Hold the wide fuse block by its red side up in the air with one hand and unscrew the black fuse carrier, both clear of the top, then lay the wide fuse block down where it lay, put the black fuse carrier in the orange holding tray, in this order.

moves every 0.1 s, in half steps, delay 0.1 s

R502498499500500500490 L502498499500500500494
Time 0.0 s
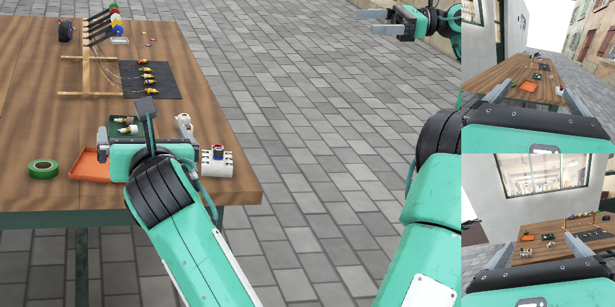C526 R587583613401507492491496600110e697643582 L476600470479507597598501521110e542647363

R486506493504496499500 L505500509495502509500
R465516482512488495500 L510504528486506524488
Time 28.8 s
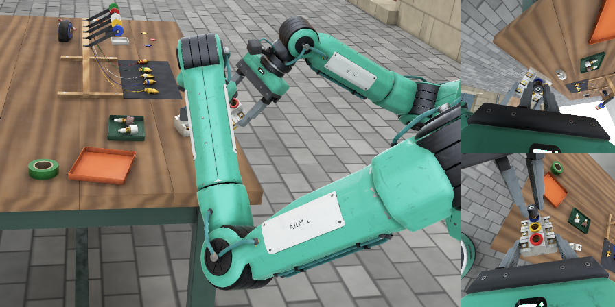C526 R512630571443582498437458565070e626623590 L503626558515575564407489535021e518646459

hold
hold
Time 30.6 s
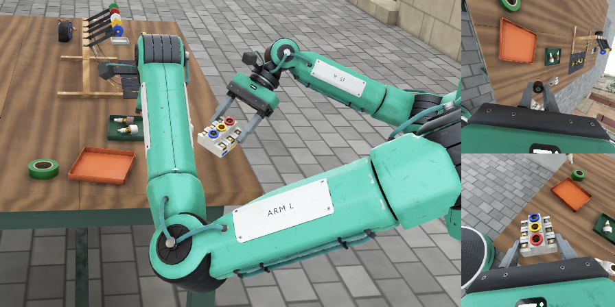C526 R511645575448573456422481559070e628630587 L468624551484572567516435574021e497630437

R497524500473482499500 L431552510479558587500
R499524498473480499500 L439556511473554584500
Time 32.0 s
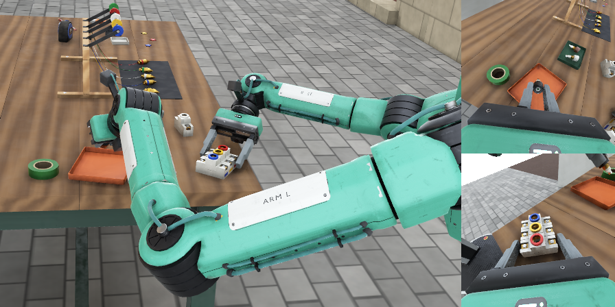C526 R509662575465551421409500541080e613628578 L447647557462564567587500550021e494626432

hold
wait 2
R503496500513498494500
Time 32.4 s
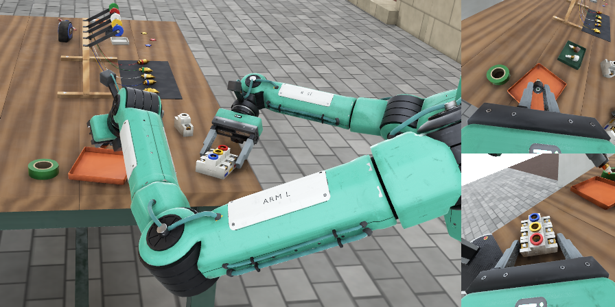C526 R509662575465551421409500541080e613628578 L447647557462564567587500550021e494626432

R504494505528498487500
R504494505538500484500
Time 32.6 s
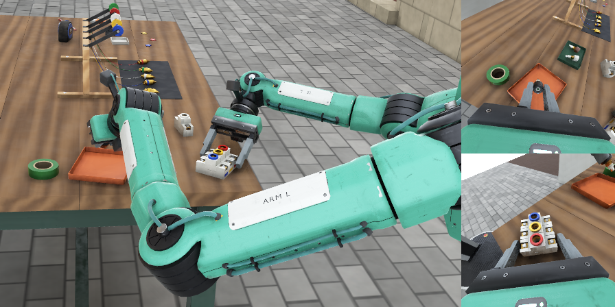C526 R509662575467557424408500540080e613627579 L447647557462564567587500550021e494626432

R505498503547502482500e497480513
R505500506549500481500
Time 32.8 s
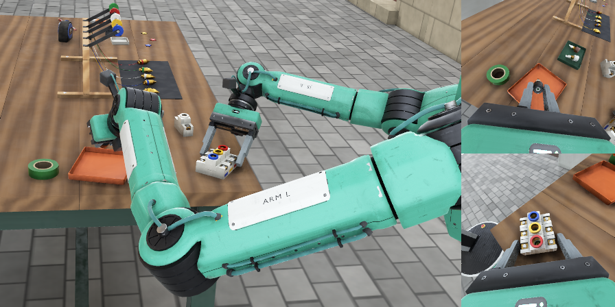C526 R510662576473574438408500540080e614624582 L447647557462564567587500550021e494626432

R504502505547500479500
R503502503543500483500
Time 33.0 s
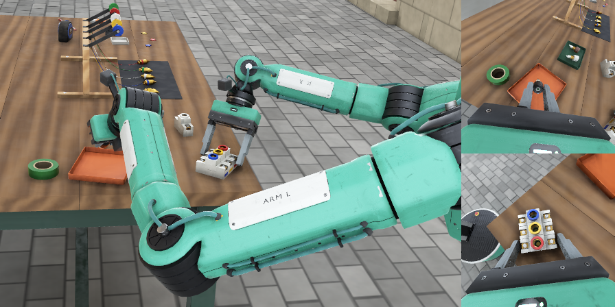C526 R510663576478583448408500540080e613623582 L447647556462564567587500550021e494626432

R504504502534500488500
R504502502521500491500
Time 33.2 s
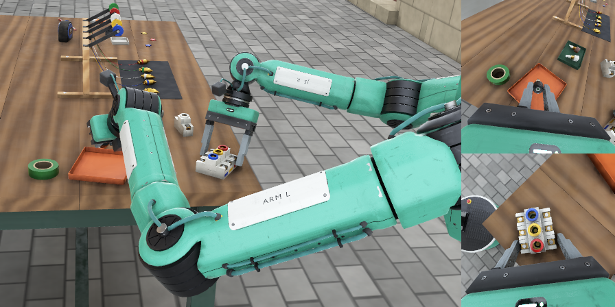C526 R510663576483591462408500540080e611620583 L447647556462564567587500550021e494626432

R503500500512500495478
R503498500
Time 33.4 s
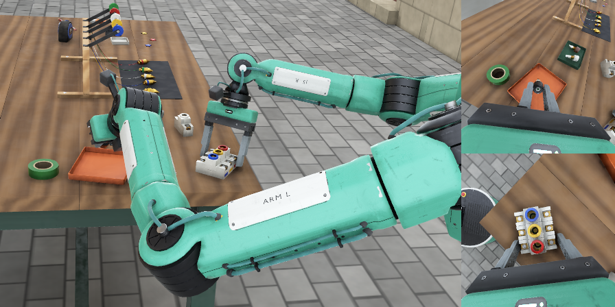C526 R510664577486594468408500540080e610618583 L447647556462564567587500550021e494626432

hold
hold
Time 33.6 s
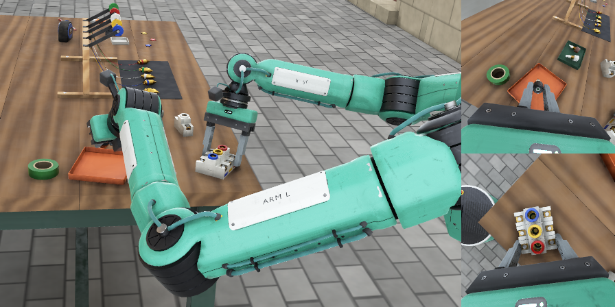C526 R510664577486594469408500540070e610618583 L447647556462564567587500550021e494626432

R503496500500498500500
R500490500499480498500
R496486501499460498500
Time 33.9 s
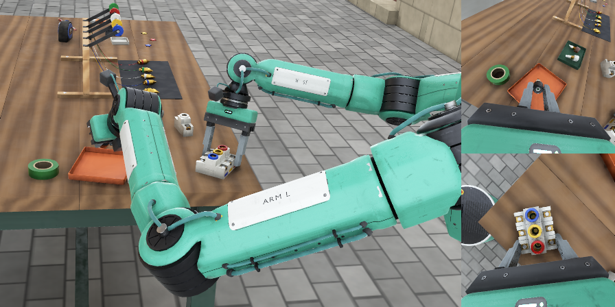C526 R510664577487594469408500539070e610618583 L447647556462564567587500550021e494626432

R492490499500450500500
R492500499500450500500
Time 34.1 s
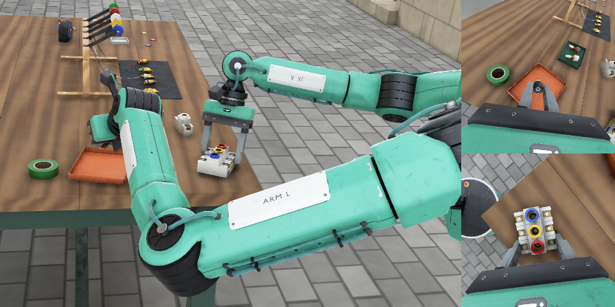C526 R509662577493594467402500520070e604613580 L447647557462564567587500550021e494626432

R494502499500464500500
R499502498500480500516
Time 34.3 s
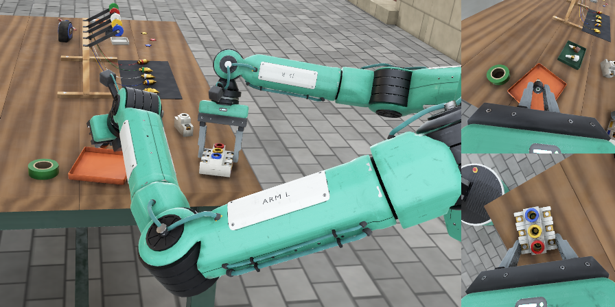C526 R508663577498594466400500506070e601611578 L447647556462564567587500550021e494626432

R503498500500492500500
hold
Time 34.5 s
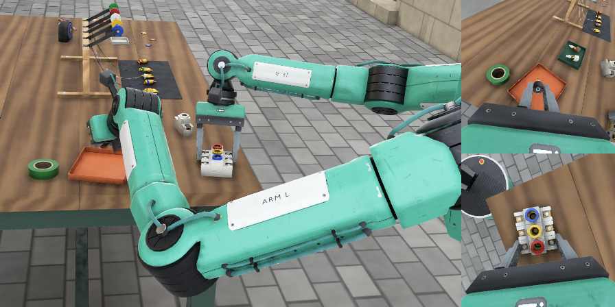C526 R507664577501594466400500497082e598609576 L447647556462564567587500550021e494626432

hold
hold
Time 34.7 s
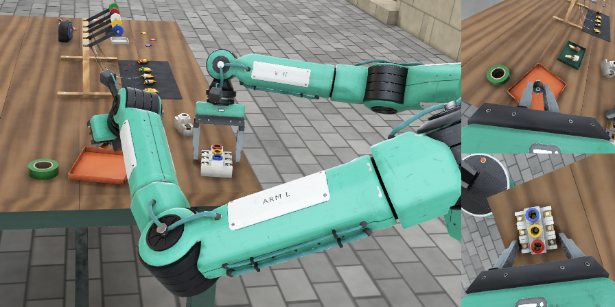C526 R507663577501594466400500497086e598609576 L447647556462564567587500550021e494626432

hold
R503484500 L503508510
R504466502 L502520522
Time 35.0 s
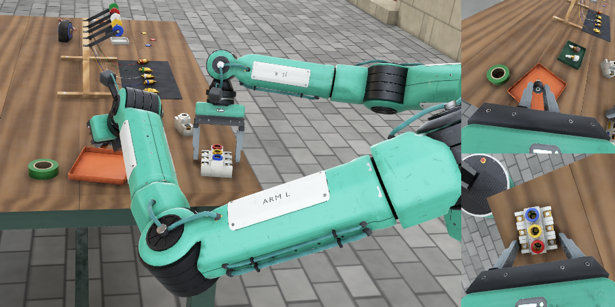C526 R507662577501594466400500497086e598609577 L447648557462564567587500550021e495627433

R505444503 L502532522
R508428504 L501540517498500501507
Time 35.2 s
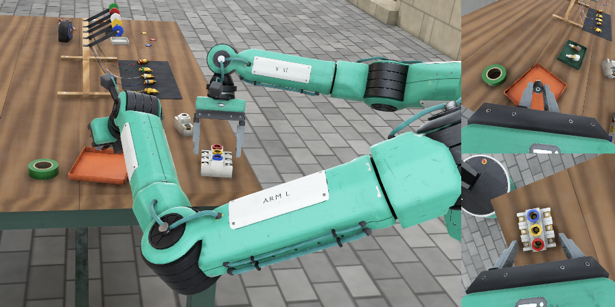C526 R508659577501594466400501497086e599608577 L447650559462564567587500550021e495627435

R514420501e503478513 L503536510
R520422499 L503524503
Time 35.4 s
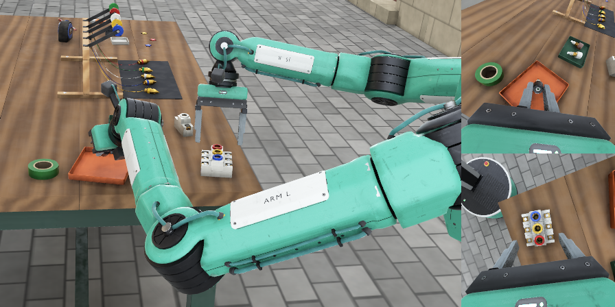C526 R509648578501594466400500497086e600604580 L447656561462565566587500549022e497629437

R528424500 L505518496
R534428498 L506516492
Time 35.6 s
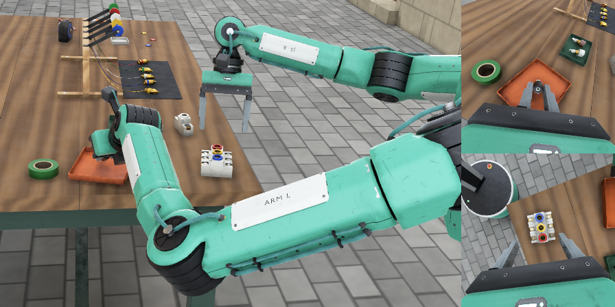C526 R511640578501594466400500497086e602602583 L447658561462564566587500549022e497630437

R536442499e522478526 L508514491
R530458499e520474525 L508512494
